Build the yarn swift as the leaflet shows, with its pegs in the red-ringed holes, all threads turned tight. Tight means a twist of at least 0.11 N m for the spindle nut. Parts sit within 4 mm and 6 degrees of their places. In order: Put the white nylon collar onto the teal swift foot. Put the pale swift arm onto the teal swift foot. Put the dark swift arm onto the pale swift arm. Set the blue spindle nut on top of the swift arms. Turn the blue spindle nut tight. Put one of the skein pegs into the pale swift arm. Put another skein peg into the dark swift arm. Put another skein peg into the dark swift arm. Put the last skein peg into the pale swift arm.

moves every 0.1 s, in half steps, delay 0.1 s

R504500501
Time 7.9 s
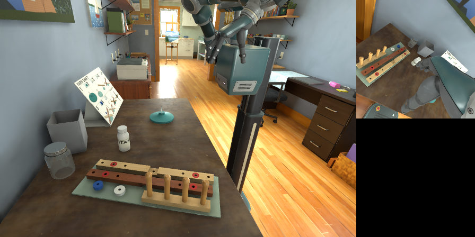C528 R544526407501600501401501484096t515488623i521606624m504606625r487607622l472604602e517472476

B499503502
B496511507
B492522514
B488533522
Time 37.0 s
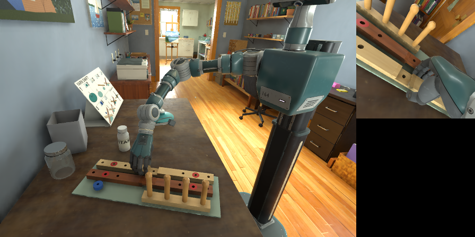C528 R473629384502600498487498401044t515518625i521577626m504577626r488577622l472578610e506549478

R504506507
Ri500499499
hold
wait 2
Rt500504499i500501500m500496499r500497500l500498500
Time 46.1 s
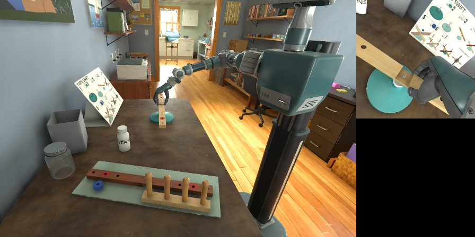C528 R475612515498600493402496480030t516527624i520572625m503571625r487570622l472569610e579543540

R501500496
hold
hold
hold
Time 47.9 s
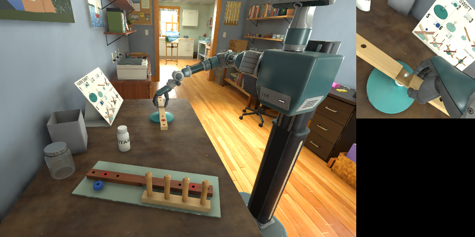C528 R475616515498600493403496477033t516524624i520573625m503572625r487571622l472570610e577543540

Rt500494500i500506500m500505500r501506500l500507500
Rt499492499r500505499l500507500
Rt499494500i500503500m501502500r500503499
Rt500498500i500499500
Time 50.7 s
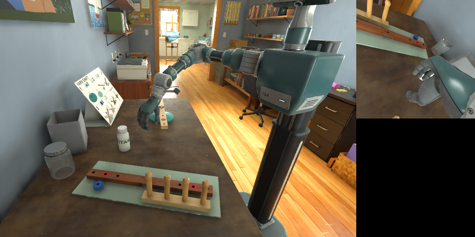C528 R471607429502600497442498419044t515517624i521576625m504577625r488576621l473579610e529533518

R497508387499470502500e434492416
R497508389499472502500
R499510390502474501500
R499510390499474502500
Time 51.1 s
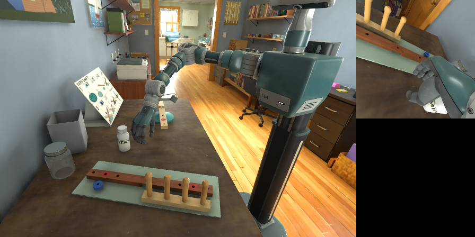C528 R470610405502600498461499408044t515517624i521576625m504577625r488576621l473579610e514532500

R499514390499476502500
R498516392499478502500e466524404
R497520394499480502500e473528402
R499524402499482502500e481534408
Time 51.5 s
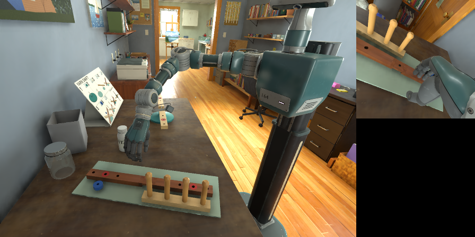C528 R470612385502600498476499403044t515517624i521576625m504577625r488576621l473579610e505536480

R500528430499488502500
R501526457499492502500
R501516482
hold
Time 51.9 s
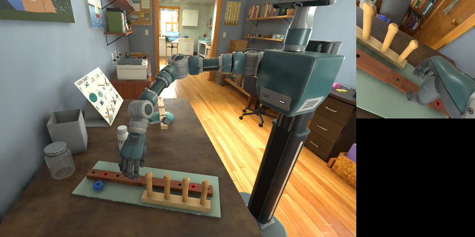C528 R469619368501600498486499401044t515517624i521576625m504577625r488576621l473579610e502542465

R502498499500500500500
hold
hold
hold
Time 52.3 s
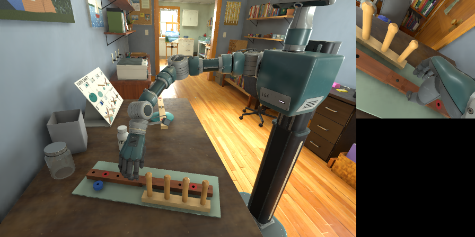C528 R469619368502600498486498401044t515517624i521576625m504577625r488576621l473579610e502543464

hold
R504500501
R503500503
hold
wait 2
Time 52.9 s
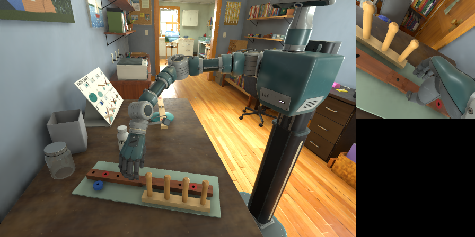C528 R469619369502600498486498401044t515517624i521576625m504577625r488576621l473579610e502543464

R504516501
R504534501
R504542501
R502538499
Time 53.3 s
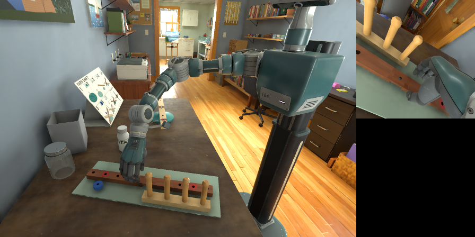C528 R469624369502600498486498401044t515517624i521576625m504577625r488576621l473579610e503546464

R502530499
R504522501
R504510501
hold
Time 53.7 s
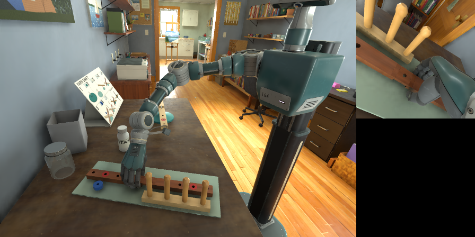C528 R469630369502600498486498401044t515517624i521576625m504577625r488576621l473579610e503550462

hold
R502500499t500502500i500498500m500498500r500497500l500499500
Rt500505500i500496500m500496500r500495500l500497500
Rm500496500
Rt500504500i501496500m500496500r500495500l500497500
Rt500503500i501496500m500496500r499500500l500497500
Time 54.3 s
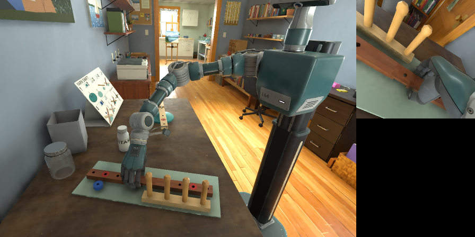C528 R469630369502600498486498401037t515521624i520573625m504573625r488573622l473577610e503551462

Rt500503500m500496500r500501500l500497500
Rt500499500i500501500m500501500r500499500l500496500
Rt501513497i499495499m500498499l500495500
Rt502526492i499488497m500494498r500497499
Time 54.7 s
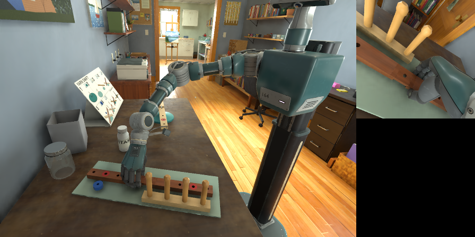C528 R469630369502600498486498401034t515522624i521571625m504571625r487572622l473573610e503551462

Rt503535487i499482495m500490497r500495499
Rr500494499
Ri500481495m500489497l500498500
hold
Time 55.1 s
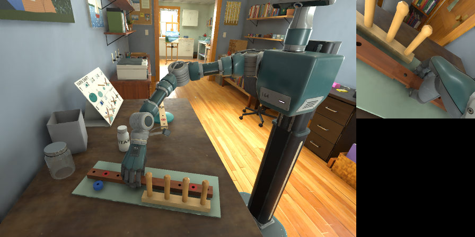C528 R469630369502600498486498401030t515526624i521571625m504571625r487571622l473569610e503551462

hold
Rt503533487r501494498
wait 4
R503474505e497482505
R504450509e496466515
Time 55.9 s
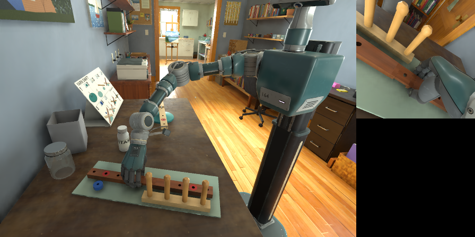C528 R469630369502600498486498401030t516525624i521570625m504570625r488570621l473568610e503551462

R503432511e498460524
R505428512t501533487i499480494r500496499l500499499e498462522
R503420513500498500500e501460527
R503414519e503462534
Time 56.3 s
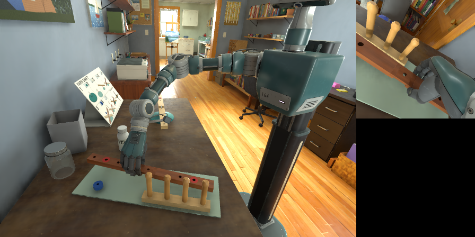C528 R469618371501600498486498401030t517526624i521571625m504570625r488569621l473568609e503542467

R503416542500496500500e507464550
R503424567501496498500e515470566
R502438585501496498500e521478576
R501456596501494498500t499533487e526494580
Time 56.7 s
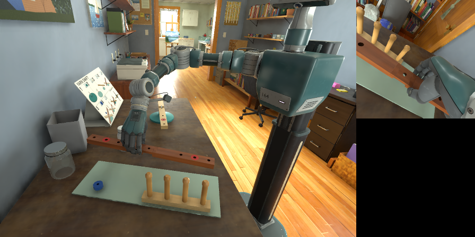C528 R469600383501600498489498401030t517526624i521571625m504570625r487569621l473567609e505534478

R500466599499494498500e531500579
R502476602501494498500e534506575
R503482604501492498500e539504572
R503486604501492496500e541504569
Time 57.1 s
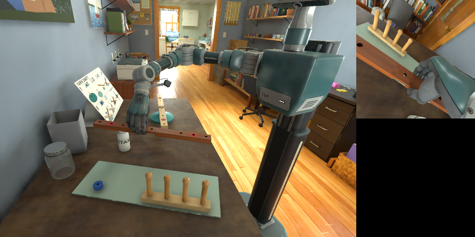C528 R469593405502600498494498400030t516525624i521570625m504570625r487570621l473567609e511533495

R503490606501494496500e540506560
R503494606501494498500e541508556
R503498606501492498500e540508550
R501498606501492498500e538506543
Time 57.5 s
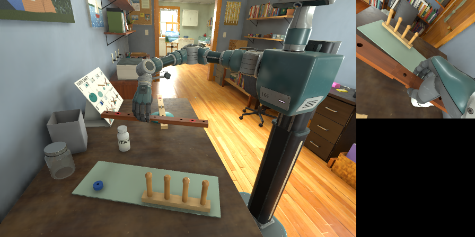C528 R469592428503600498499498400030t516525624i521570625m504570625r487570621l473567609e521534509

R501498604501492498500e537504539
R501500604502492499500
R503502606502494499500
R503504606501494498500
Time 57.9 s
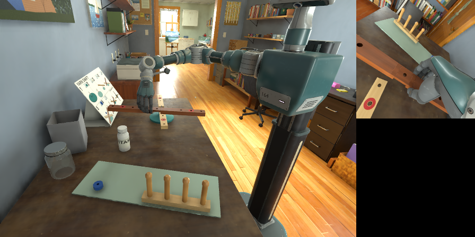C528 R468592450504600498505498400030t516525624i521570625m504570625r487570621l473567609e529535519

R503504606501494496500
R501506606503492497500t499533487m501489496
R501508604501492498500
R501510604501494498500
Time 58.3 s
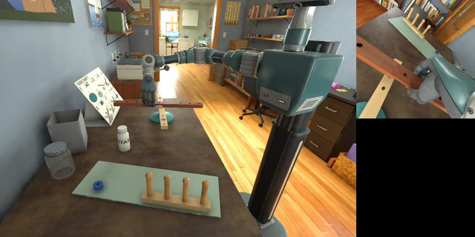C528 R468594471505600499509498400030t516525624i521570625m504570625r487570621l473567609e536536524

R503514604502494499500
R504520602502494499500
R501528596
R501534583502496499500
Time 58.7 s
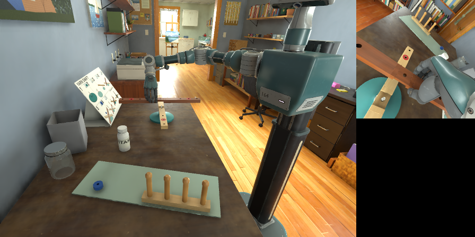C528 R468598496506600499514498401030t515525624i521570625m504570625r487570621l473567609e538537526

R503536557e481504487
R504532530
R504516509
R504504501500498500500
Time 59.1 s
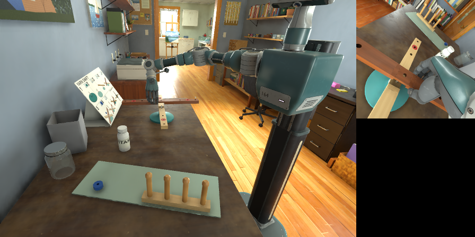C528 R467606507506600499515498401030t515525624i521570625m504570625r487570621l473567609e536538524

R502498499500498500500
hold
R504498499
R507510498499498502500
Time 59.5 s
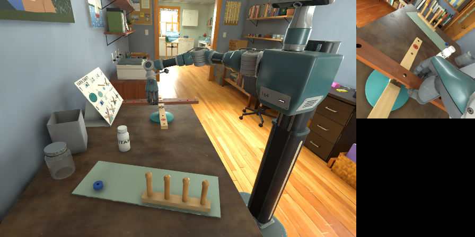C528 R467606507506600499516498401030t515525624i521570625m504570625r487570621l473567609e535538523

R507520496498494501500
R505518495498494501500
R505510497
hold
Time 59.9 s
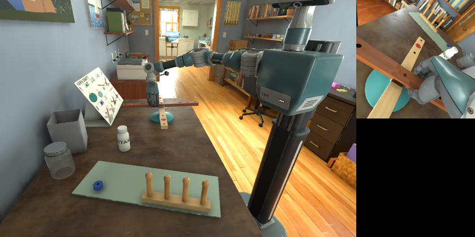C528 R468610507505600498519497402030t515525624i521570625m504570625r487570621l473567609e535539523

R504498499
hold
hold
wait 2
R503496497
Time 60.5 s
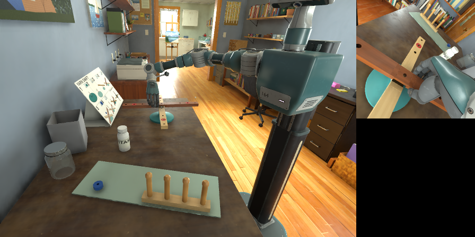C528 R468611507505600498519497402030t515525624i521570625m504570625r487570621l473567609e535540523

hold
R505496497
R505496497r501496500l499500501
hold
hold
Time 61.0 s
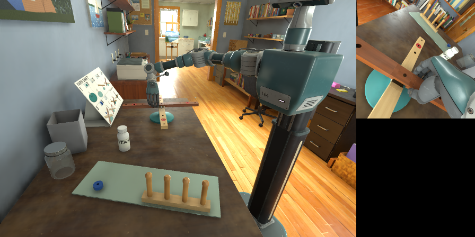C528 R468611506505600498519497402030t515525624i521570625m504570625r488570622l472568609e535539523

R502498499
R502500499t501533487r500494499
R504504499
R504508499
